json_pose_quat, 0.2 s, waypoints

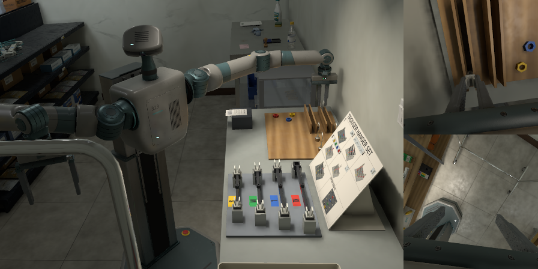R 220 -565 284, 0 0 -100, -54 -84 0, 128. L 365 905 80, 0 0 -100, -80 -60 0, 22. Base. Camera 1255 -946 974, -62 63 -47, 74 67 -8
{"right": {"position": [0.220, -0.565, 0.284], "rotation": [0.002, 0.960, -0.280, 0.000], "gripper": 0.128}, "left": {"position": [0.365, 0.905, 0.080], "rotation": [0.001, 0.894, -0.449, -0.001], "gripper": 0.022}, "base": [0.000, 0.000, 0.000]}

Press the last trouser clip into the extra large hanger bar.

{"left": {"position": [0.365, 0.905, 0.099], "gripper": 0.000}}
